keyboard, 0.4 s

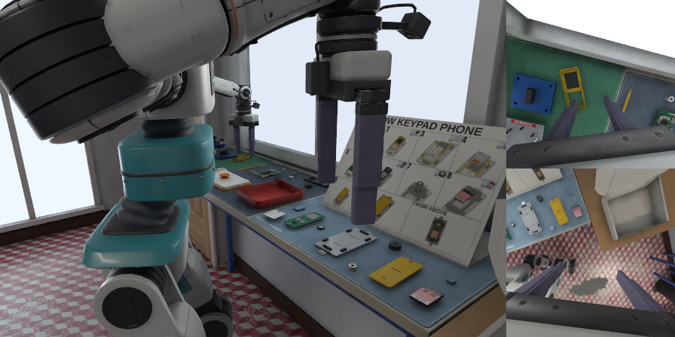R 107 154 415, 0 100 0, 8 0 -100, 128. L -49 358 1501, 0 100 0, 82 0 -57, 63. Base. Camera 1187, -1 28 96, 100 3 0

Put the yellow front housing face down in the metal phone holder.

L> a15 r3 w40 q1
